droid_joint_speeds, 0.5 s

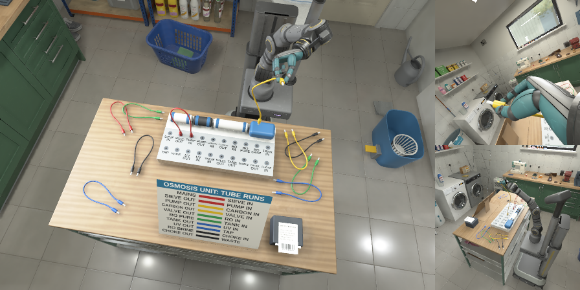R joints 11 7 43 44 -72 79 126, 496 2 559, 97 -1 -24, 0 -100 0, 3, tips 16 28 105, 16 49 107, 6 38 53. Torso joints 466. Base. Camera 1065 -116 1191, -45 -5 -89, -16 99 2

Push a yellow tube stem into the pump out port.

[0.00, 0.00, 0.00, 0.00, 0.00, 0.00, 0.00, 1.00, 0.000, 0.000, 0.000, 0.000, 0.000, 0.000, 0.000, 0.000, 0.000, 0.000, 0.000, 0.000, 0.000]
